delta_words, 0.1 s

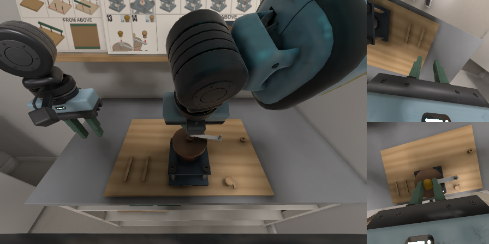R 21 244 229, 0 90 44, 100 0 0, 24. L -252 277 230, 1 100 0, -99 1 -14, 29. Base. Head 0 46. Camera 1351, 0 72 70, 100 0 0

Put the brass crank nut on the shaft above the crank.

R down 5 tipaway 0 close 24 L right 0 B500500500 E500499
